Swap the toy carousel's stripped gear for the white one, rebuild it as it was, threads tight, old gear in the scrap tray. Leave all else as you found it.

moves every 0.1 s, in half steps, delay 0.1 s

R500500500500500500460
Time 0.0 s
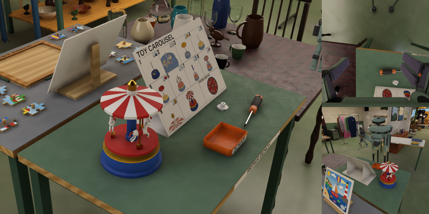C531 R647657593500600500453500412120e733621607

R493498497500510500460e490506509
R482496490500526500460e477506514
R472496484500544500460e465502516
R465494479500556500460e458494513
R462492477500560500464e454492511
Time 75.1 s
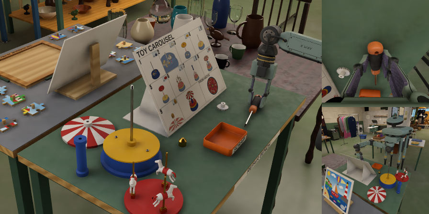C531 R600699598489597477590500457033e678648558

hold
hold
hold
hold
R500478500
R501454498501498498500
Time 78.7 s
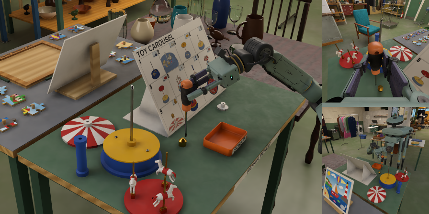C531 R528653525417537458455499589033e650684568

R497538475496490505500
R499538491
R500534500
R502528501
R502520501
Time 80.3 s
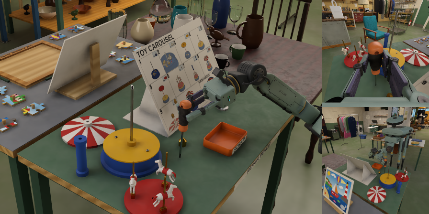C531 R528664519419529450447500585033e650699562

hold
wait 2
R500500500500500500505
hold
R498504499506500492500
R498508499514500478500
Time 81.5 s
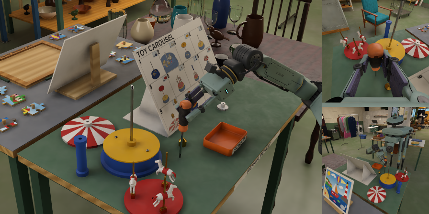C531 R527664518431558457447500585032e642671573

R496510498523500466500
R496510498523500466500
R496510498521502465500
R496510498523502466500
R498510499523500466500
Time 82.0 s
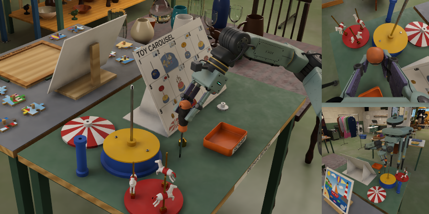C531 R527664518450581468447500585032e631650574

R498512499523500466500
R496514498521500465500
R498514499521500465500
R498516499523500466500
R498516499524500464500
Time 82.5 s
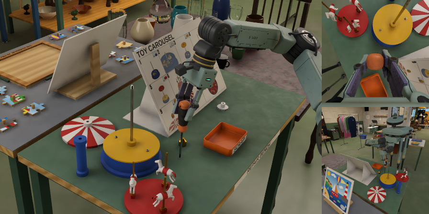C531 R526663517476596485447500585032e616630569

R498516499521500465500
R497516501516500472490
hold
hold
hold
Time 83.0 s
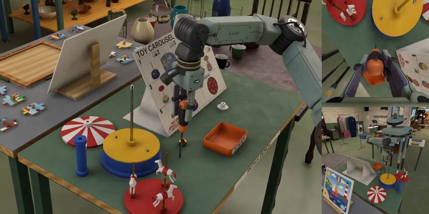C531 R525663517499600500447500585031e602620562

hold
R500514500
hold
hold
hold
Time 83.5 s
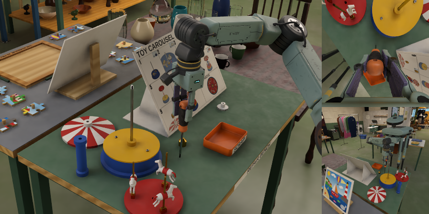C531 R525663517499600500447499585031e602620561

R501494503
R501474503
R500460500
R499462497500504500500
R495474496500518500500
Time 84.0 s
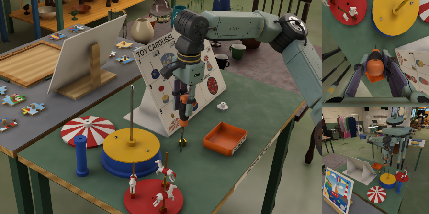C531 R525657517500600500448500585031e602617560

R490484492500534500500e485498494
R487484486500556500500e475502492
R480482485500574500500e472502490
R478476486502588501500e475486481
R474474489502594501500e474486480
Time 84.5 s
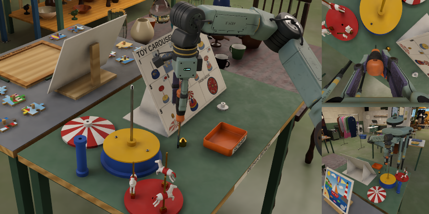C531 R521652514500600500494500600031e598616558

R469468491500598500500e473486478
R466464494499600502500e469488476
R461464494501598503500e463492476
R456468492502598501500e459490470
R452476486500600500500e460484461
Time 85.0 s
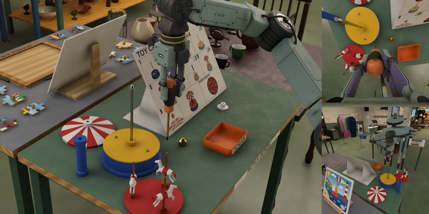C531 R512643512500600500576500565031e589613551

R451484482500596500500e457492462
R457490478502586501500e462494467
R464498478501574503500e467500475
R474502485501552503500e473512487
R484504491499532502500e482510492
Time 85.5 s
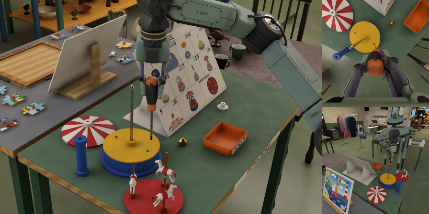C531 R501640507500600501600500490031e578611542

R493504495500516500500
R499500497
hold
hold
R500520504
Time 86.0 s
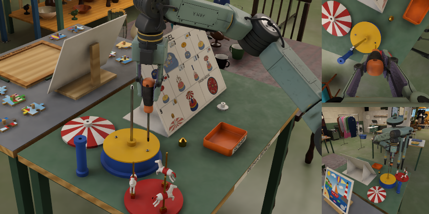C531 R499640506500600501598500480031e576612541

R499538508
R500540506
R501530503
R500524500
R500520500500492500500
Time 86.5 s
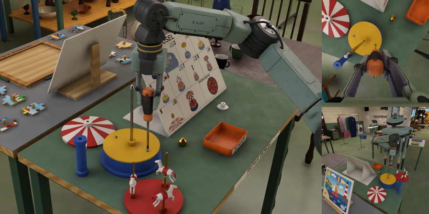C531 R499649507500600500598500480031e577615544

R500512500500452500500
R500510500500410500500
R498510499499390497500
R498510499499386497500
R501510498500388500500
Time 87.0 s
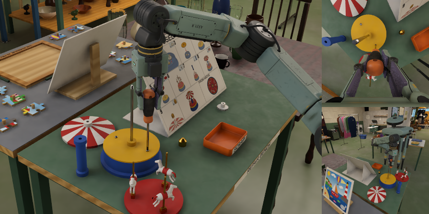C531 R499649507500600501589500545031e575619545

R502510501500386500500e487536510
R502510501498386499500e495518507
R501508503499388497500e502504505
R502508501500386500500e500510506
R502508501500386500500e503500503
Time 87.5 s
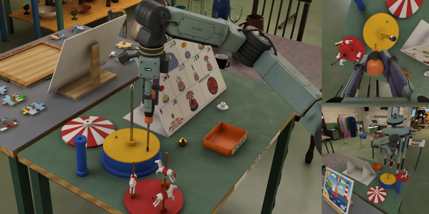C531 R500650507499600500503500600031e573623547

R501508503501386498500e501504503
R501508503501386498500e503502503
R501508503500388500500e503500503
R500508504500386500500e498508504
R498508504501388498500e502500501
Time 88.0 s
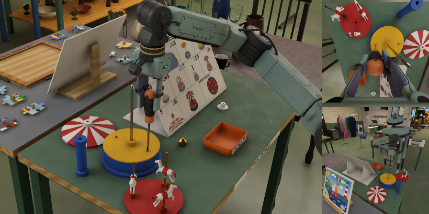C531 R500650507499600500414499551031e574623547

R498508504501384498500e500502500
R499508502500384500500e499504502
R498508504500386500500e499502502
R497508503500386500500e496506500
R497508503500386500500e500498500
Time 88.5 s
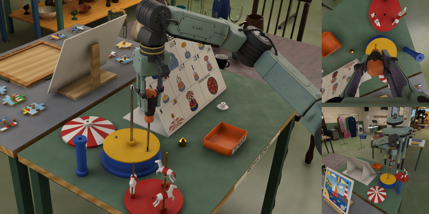C531 R500650508500600499414499449031e574624547

R497508501500384500500e500498500
R497506501500396500500
R497500501500432500500
R498494499500484500500
R500492500500544500500
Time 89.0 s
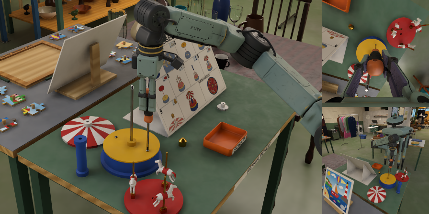C531 R500650508500600499479500402031e573625547

R503494499500590500500
R503498499500606500500
R501500498500610500500
R501498498500614500500e512482498
R501498498500614500500
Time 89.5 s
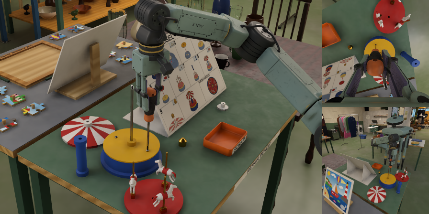C531 R500649507500600500412500453031e575620546

R501500498500614500500
R501500498500612500500
R501498498499612502500e505490498
R499498497500614500500e503496497
R498502499500612500500e496502498
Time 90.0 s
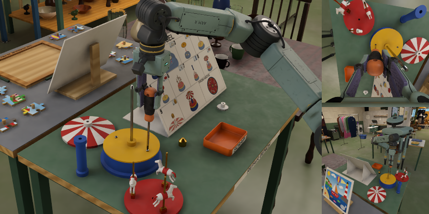C531 R500648507499600500416500555031e578614545

R498500499500614500500e498500499
R498500499500610500500e499496497
R498498499500610500500e499498497
R498500499500614500500e497500497
R497500501500612500500e496502498
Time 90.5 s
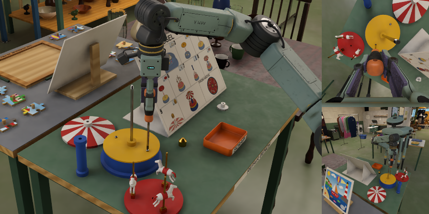C531 R499648507499600500508500600031e578614544

R497500501500614500500e496502498
R500500500500612500500e496502498
R499500502500612500500
R499498502500614500500e502488494
R499498502500614500500e495506502
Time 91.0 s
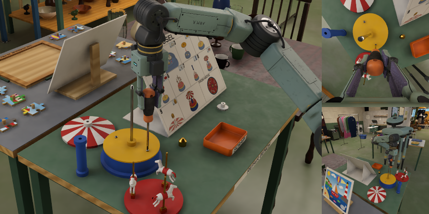C531 R499649507500600500592500540031e578614544

R499502502500604500500
R499508502501566498500
R502510501
R500506500500502500500e498508504
R500506500
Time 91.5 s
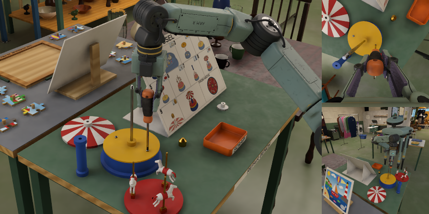C531 R499650507500600501598500481031e578613544

hold
hold
R500504500500452500500
R500504500500404500500
R500504500499386497500
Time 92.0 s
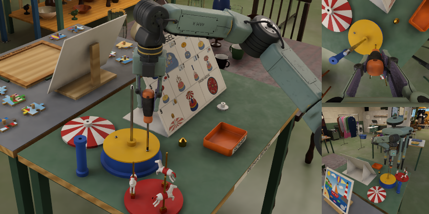C531 R499650507500600501600500504031e577614544

R501504498499384497500
R501504498500386500500
R503504499500386500500
R502504501500384500500
R502504501501384498500e494516504
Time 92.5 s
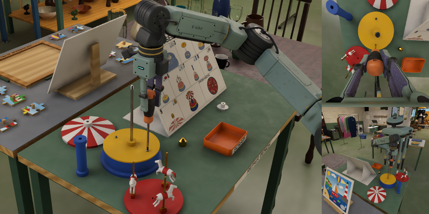C531 R499650507499600501545500589031e574621546

R502504501501384498500e498508504
R502504501500384500500
R501504503500384500500e503504503
R501504503501386498500e504500502
R501504503501386498500
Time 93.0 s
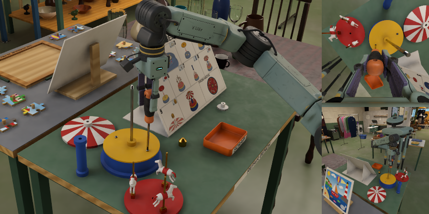C531 R500650507499600500443500582031e573624547

R501504503500384500500e504496502
R500504504500386500500
R500504504500384500500e501502503
R499504502501384498500e501496498
R499504502501384498500
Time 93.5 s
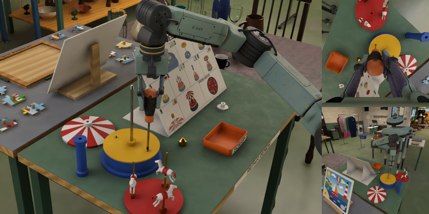C531 R500649507500600499401499489031e574624547

R499504502500386500500e500500500
R498504504500384500500
R497504501500386500500e498502499
R497504501501396498500e502492496
R497498501501436498500
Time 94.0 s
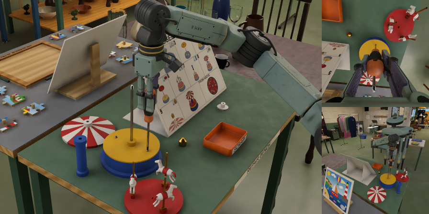C531 R500649508500600500470500404031e573623547

R500494500500484500500
R502492501500542500500
R503494499500590500500
R501498498500610500500
R501500498500612500500
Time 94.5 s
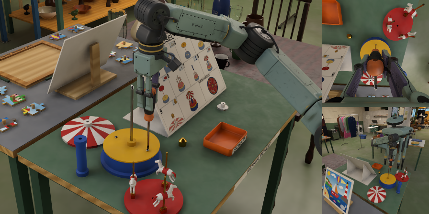C531 R500648508500600499439500421031e574621546

R501498498500612500500e512480497
R501498498500614500500
R501500498500614500500
R501500498502614501500e507490499
R499498497502614501500
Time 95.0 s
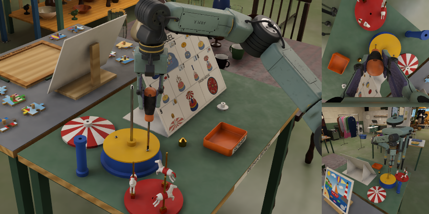C531 R500648507500600500401500515031e578614545

R499500497500614500500e497504501
R498500499500614500500
R498500499499612502500e497506501
R498498499500612500500
R498500499500614500500e496506500
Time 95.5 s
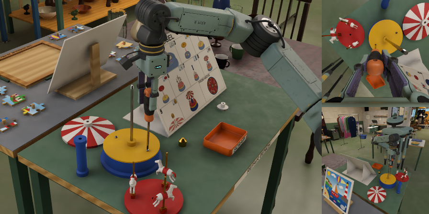C531 R500648507499600500466500594031e578614544

R498500499500612500500
R497500501500612500500e498500499
R499498502500612500500e496502498
R497500501500612500500e499498497
R499500502500614500500e499498497
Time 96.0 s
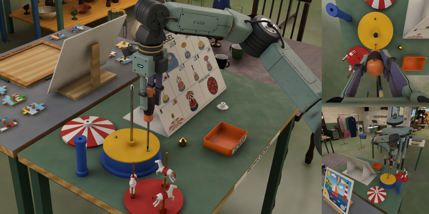C531 R499648507500600500566500575031e577614544

R499498502500614500500e498502499
R499500502502614501500e501496498
R500502500500604500500e497502501
R500506500500566500500
R499510502500514500500
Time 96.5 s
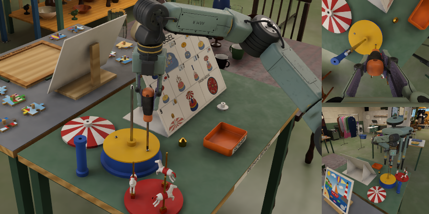C531 R499649507500600500599500484031e577614544

R500508500500456500500
R501504498500410500500
R501504498500390500500
R501504498498388499500
R501504498500384500500
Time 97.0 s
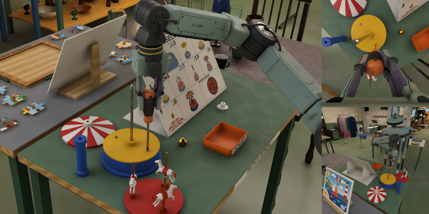C531 R499649507500600501589500545031e576618545

R501504498501386498500
R500504500501386498500
R502504501498386499500
R504504502498386499500e504504506
R504504502500384500500
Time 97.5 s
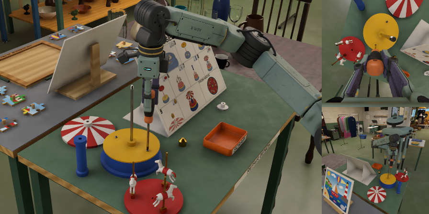C531 R500649507499600500504500600031e573624546

R502504501500382500500e500506504
R501504503501384498500
R501504503501388498500e504494500
R501504503500388500500
R501504503500386500500e504500502
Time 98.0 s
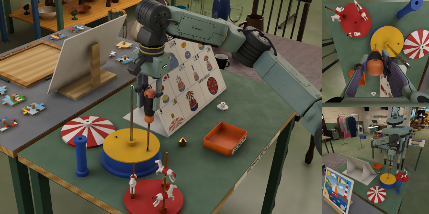C531 R500649507499600500414500551031e573624547

R498504504501386498500e503496499
R498504504501388498500
R499504502500386500500e502498501
R499504502500386500500
R499504502500386500500e497504501
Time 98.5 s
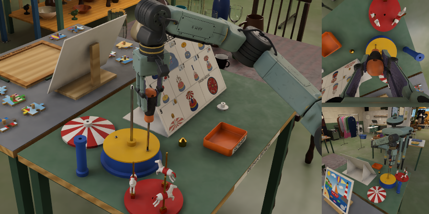C531 R500649508500600499415499448031e573624547

R497504501500386500500e501494498
R497504501500392500500
R497498501500436500500
R497494501
R500492500500496500500
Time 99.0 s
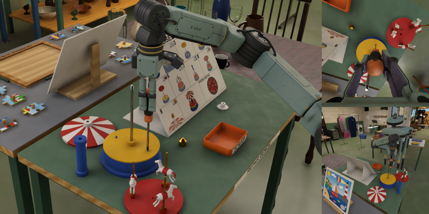C531 R500649508501600499480500402031e573624547

hold
hold
hold
R500500500500548500500
R500498500500596500500
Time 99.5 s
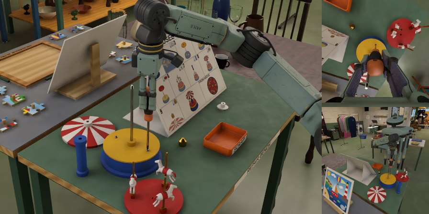C531 R500648508500600500476500403031e573624546

R503498499500610500500
R503500499500614500500
R501500498500612500500
R501498498500612500500e518466493
R501500498500614500500
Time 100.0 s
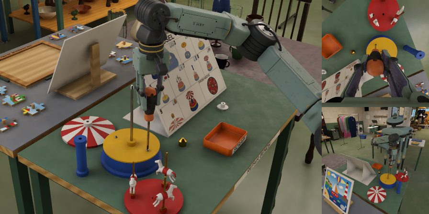C531 R500648507500600500404500472031e576618546

R501500498499614502500e507490499
R499500497499612502500e502500501
R498500499500612500500e497504501
R499498497500614500500e499498497
R499500497500610500500e496502498
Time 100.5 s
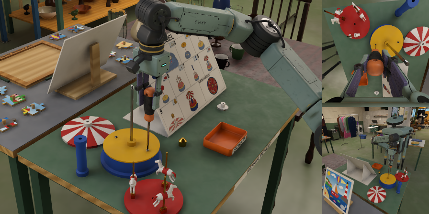C531 R500648507499600500430500571031e578614545

R498500499500614500500e499498497
R498500499500614500500e496502498
R498498499500612500500
R497498501500612500500e496502498
R499498502500612500500
